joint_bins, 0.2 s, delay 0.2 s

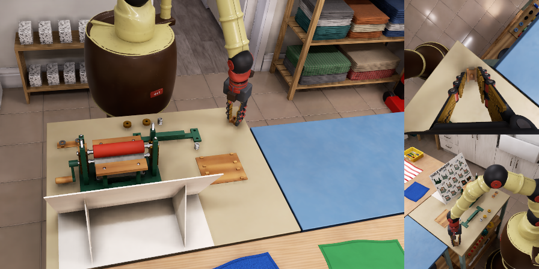R joints -10 18 41 94 21 30 64, 521 140 27, -6 17 -98, 95 32 0, 29. Torso joints 288. Base. Camera 1307 -782 1017, -53 51 -68, 62 78 11

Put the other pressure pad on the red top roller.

128 128 128 128 128 128 128 30 128 128 128 128
